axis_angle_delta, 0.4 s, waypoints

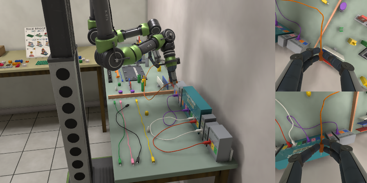R 440 -73 982, 22 14 -96, 10 98 17, 5, tips 0 -11 145, 12 11 147, -12 11 147. L 404 223 984, 18 -21 -96, -39 88 -26, 5, tips 0 12 145, 12 -10 147, -12 -11 147. Base. Camera 70 -1223 1508, 13 89 -44, 99 -16 -2

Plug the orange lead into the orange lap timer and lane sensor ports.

right position: 2.1 2.6 -6.0; rotation: -0.35 0.77 0.53 17.2; gripper: 0.0; thumb: 0.0 1.0 -0.3; index: 0.0 -0.8 -0.3; middle: 0.0 -0.9 -0.3
left position: 2.3 1.0 -4.0; rotation: -0.10 0.20 -0.98 7.1; gripper: 0.0; thumb: 0.0 -0.8 -0.3; index: 0.0 0.7 -0.3; middle: 0.0 0.7 -0.3
base: 0.0 0.0 0.0
